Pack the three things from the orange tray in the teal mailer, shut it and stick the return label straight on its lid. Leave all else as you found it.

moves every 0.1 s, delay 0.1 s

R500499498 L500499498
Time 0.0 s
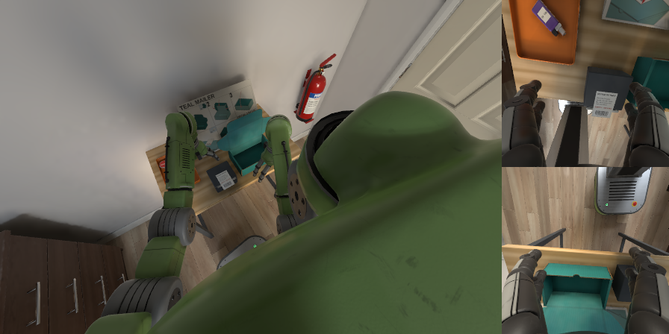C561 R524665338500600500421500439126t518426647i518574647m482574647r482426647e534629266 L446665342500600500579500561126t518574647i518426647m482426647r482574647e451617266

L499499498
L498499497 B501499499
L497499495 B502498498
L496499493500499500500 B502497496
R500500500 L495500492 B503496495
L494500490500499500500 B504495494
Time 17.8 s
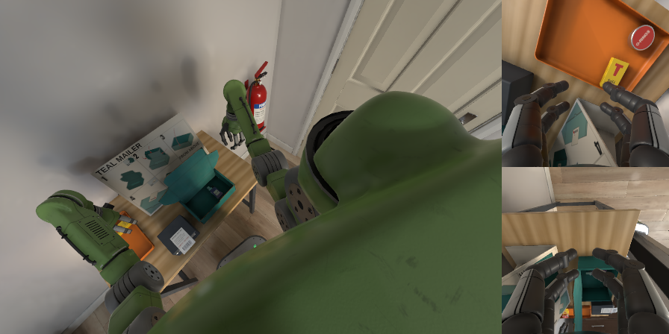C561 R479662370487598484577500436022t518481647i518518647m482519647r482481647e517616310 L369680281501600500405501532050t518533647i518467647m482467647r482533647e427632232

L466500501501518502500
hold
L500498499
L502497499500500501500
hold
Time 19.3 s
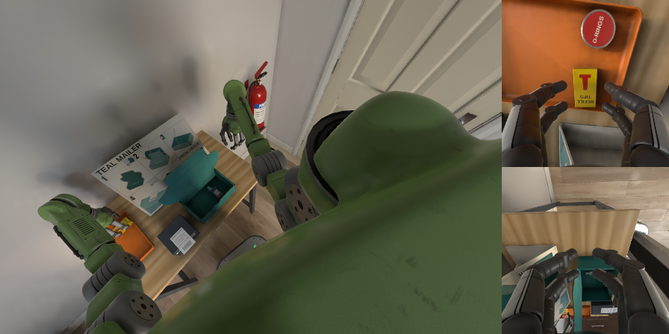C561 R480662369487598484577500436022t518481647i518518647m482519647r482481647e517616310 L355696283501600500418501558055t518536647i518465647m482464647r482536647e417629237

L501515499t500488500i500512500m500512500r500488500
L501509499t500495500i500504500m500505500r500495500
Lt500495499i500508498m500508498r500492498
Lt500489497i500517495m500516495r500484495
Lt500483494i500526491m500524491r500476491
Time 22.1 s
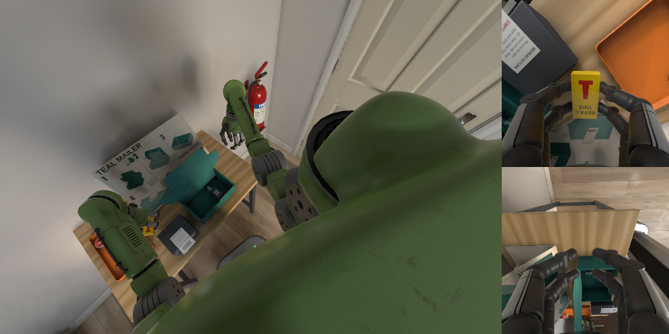C561 R479662370487598484577499436022t518481647i518518647m482519647r482481647e517616310 L400679280499600500403499477033t518525646i518475646m482475645r482525646e446638221

L548498518500473499500
L548499520500473499500
L547499523500473499500
L545500525500475499500
L541500531500483499500
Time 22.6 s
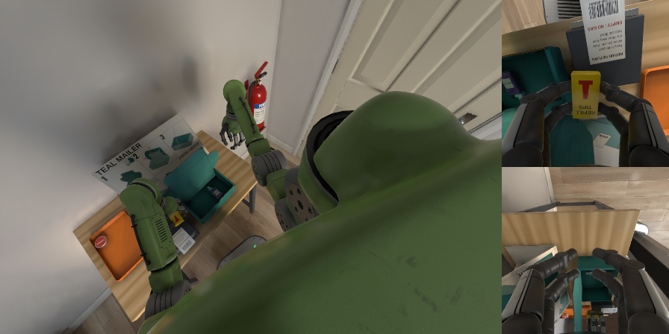C561 R479662370487598484577500436022t518481647i518518647m482519647r482481647e517616310 L423678289499600500422499438033t518525646i518475646m482475645r482525646e451641221

L537501537501491498500
L533502541501497499500
L529502540
L519501526
L507500509
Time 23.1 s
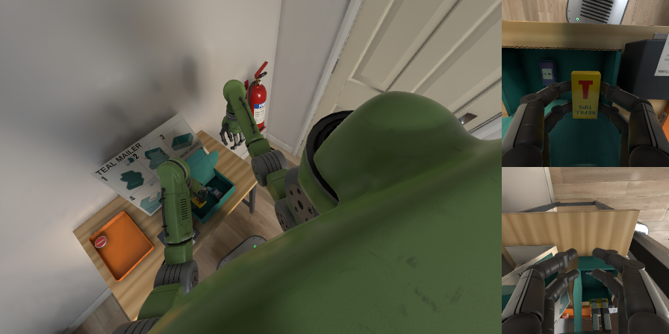C561 R479662370487598484577500436022t518481647i518518647m482519647r482481647e517616310 L443680309499600499436499423033t518525646i518475646m482475645r482525646e452640236

hold
hold
hold
hold
hold
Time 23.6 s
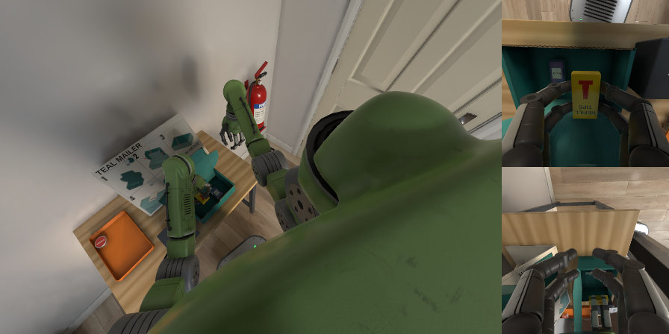C561 R479662370487598484577500436022t518481647i518518647m482519647r482481647e517616310 L445680312500600500436500423033t518525646i518475646m482475645r482525646e452640238

L499500499
hold
hold
hold
L501514498
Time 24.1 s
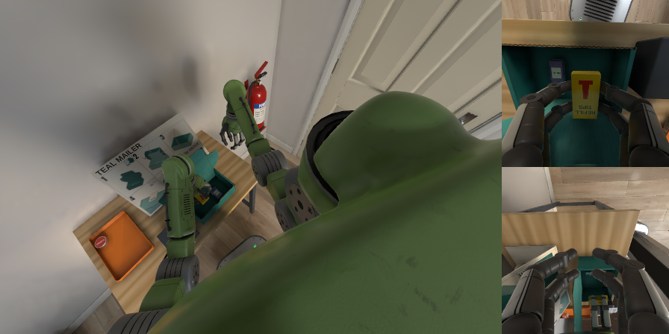C561 R479662369487598484577500436022t518481647i518518647m482519647r482481647e517616310 L445680311500600500436500423033t518525646i518475646m482475645r482525646e452640238

L501530498
L501538498
L500536498
L500528498
L500519498
